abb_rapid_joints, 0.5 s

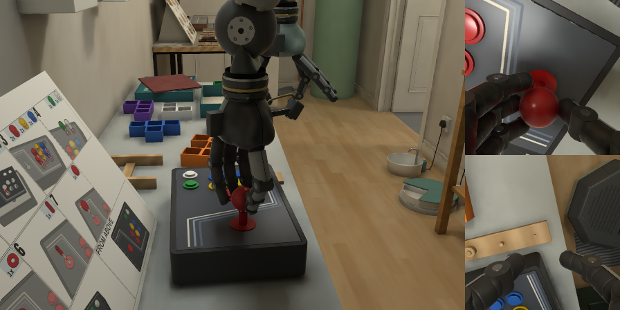R joints 124 17 -110 107 -71 28 -20, 475 -41 164, -1 1 -100, -95 -32 1, 29, tips 0 -24 145, 23 103 129, 0 23 146, -23 102 130. L joints -44 130 46 131 -67 17 128, 411 264 104, 0 1 -100, -81 59 0, 29, tips 0 22 144, 23 -17 146, 0 -25 147, -23 -18 146. Torso joints 655. Base. Camera 172 779 404, 41 -83 -38, -90 -44 -1
T_ROB_R: MoveAbsJ [123.7,17.0,-109.7,106.6,-71.4,28.3,-19.7], vmax, fine, tool0;
T_ROB_R: g_MoveTo 29.1;
T_ROB_R: Set_thumb [0.0,-24.1,144.7];
T_ROB_R: Set_index [23.0,103.1,128.6];
T_ROB_R: Set_middle [0.0,22.7,146.0];
T_ROB_R: Set_ring [-23.0,102.0,129.7];
T_ROB_L: MoveAbsJ [-43.6,130.5,45.6,131.5,-67.0,16.6,128.1], vmax, fine, tool0;
T_ROB_L: g_MoveTo 29.3;
T_ROB_L: Set_thumb [0.0,21.7,144.4];
T_ROB_L: Set_index [23.0,-17.4,145.8];
T_ROB_L: Set_middle [0.0,-25.3,147.4];
T_ROB_L: Set_ring [-23.0,-17.8,145.6];
Set_torso [654.9];
Set_base [0.0,0.0,0.0];

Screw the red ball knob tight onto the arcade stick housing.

T_ROB_R: MoveAbsJ [123.7,17.0,-109.7,106.7,-71.4,28.3,-19.7], vmax, fine, tool0;
T_ROB_R: g_MoveTo 29.4;
T_ROB_R: Set_thumb [0.0,-24.3,144.6];
T_ROB_R: Set_index [23.0,103.1,128.3];
T_ROB_R: Set_middle [0.0,22.8,146.0];
T_ROB_R: Set_ring [-23.0,101.4,129.8];
T_ROB_L: MoveAbsJ [-41.5,131.5,42.6,131.6,-64.5,16.4,65.8], vmax, fine, tool0;
T_ROB_L: g_MoveTo 14.0;
T_ROB_L: Set_thumb [0.0,12.5,141.4];
T_ROB_L: Set_index [23.0,-14.0,144.9];
T_ROB_L: Set_middle [0.0,-13.8,144.4];
T_ROB_L: Set_ring [-23.0,-15.3,144.9];
Set_base [-0.1,0.0,0.0];
